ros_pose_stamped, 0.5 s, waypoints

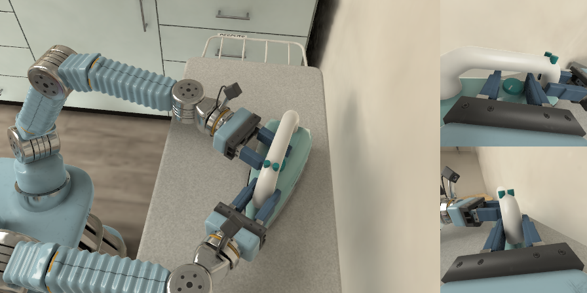R 715 -78 965, 48 88 0, 88 -48 6, 35. L 737 -3 971, 86 -51 -9, -51 -86 -1, 48. Camera 661 -471 1574, -5 63 -78, 99 11 2
right_pose: {position: {x: 0.7152, y: -0.0784, z: 0.9646}, orientation: {x: -0.596, y: -0.378, z: -0.620, w: 0.343}}
right_gripper: {position: 0.0353}
left_pose: {position: {x: 0.7367, y: -0.0035, z: 0.9714}, orientation: {x: 0.711, y: -0.198, z: 0.652, w: 0.175}}
left_gripper: {position: 0.0481}

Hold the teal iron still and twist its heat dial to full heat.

right_pose: {position: {x: 0.7159, y: -0.0788, z: 0.9621}, orientation: {x: -0.599, y: -0.376, z: -0.618, w: 0.343}}
right_gripper: {position: 0.0308}
left_pose: {position: {x: 0.7349, y: -0.0031, z: 0.9716}, orientation: {x: 0.729, y: -0.009, z: 0.685, w: 0.005}}
left_gripper: {position: 0.0371}
